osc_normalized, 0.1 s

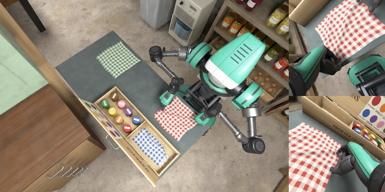R 474 -117 35, 0 15 -99, 100 1 0, 34, tips 15 13 125, 15 80 126, 6 44 74, -10 40 66, -22 39 60. L 354 87 19, -42 -6 -91, -91 5 42, 1, tips 15 -35 124, 16 -58 125, 6 -43 74, -10 -40 66, -22 -39 59. Base. Camera 915 40 1264, -29 -24 -93, -73 68 5

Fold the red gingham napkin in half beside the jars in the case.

[0.000, 0.000, 0.000, 0.000, 0.000, 0.000, 0.30, 0.000, 0.000, 0.000, 0.000, 0.000, 0.000, 0.000, 0.000, 0.000, 0.000, 0.000, 0.000, 0.000, 0.000, 0.000, -0.002, -0.001, 0.000, 0.000, 0.000, 0.000, 0.98, 0.000, 0.000, 0.000, 0.000, 0.000, 0.000, 0.000, 0.000, 0.000, 0.000, 0.000, 0.000, 0.000, 0.000, 0.000, 0.000, 0.000, 0.000]
